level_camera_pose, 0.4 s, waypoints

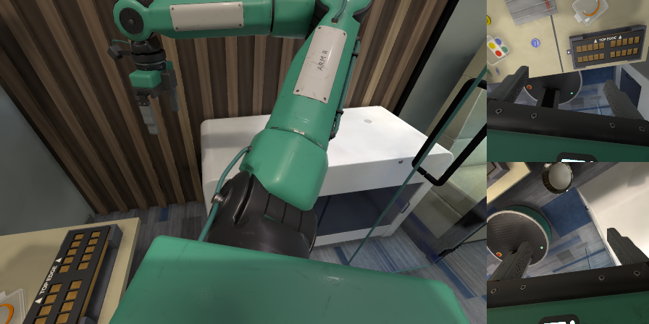R -198 261 486, 0 100 0, 17 0 99, 110. L -427 216 53, 0 100 0, 17 0 99, 110. Base. Head -80 40. Camera 568, 0 65 76, 100 0 0
R450565372500600500517500599110 L393554263500600500517500599110 B500500500 E500500

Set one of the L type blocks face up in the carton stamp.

B549529360
